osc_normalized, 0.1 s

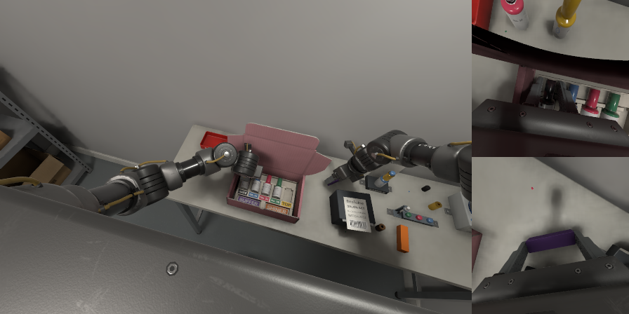R 602 -281 26, 14 11 -98, 62 -78 0, 89. L 528 74 26, 37 0 -93, -3 -100 -1, 30. Base. Head 15 58. Camera 117 18 794, 52 14 -84, 26 -97 0

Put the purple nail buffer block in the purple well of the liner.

[-0.004, -0.002, 0.068, 0.000, 0.000, 0.000, -0.55, -0.013, 0.001, 0.064, 0.000, 0.000, 0.000, 0.46, 0.000, 0.000, 0.000, 0.000, 0.000]
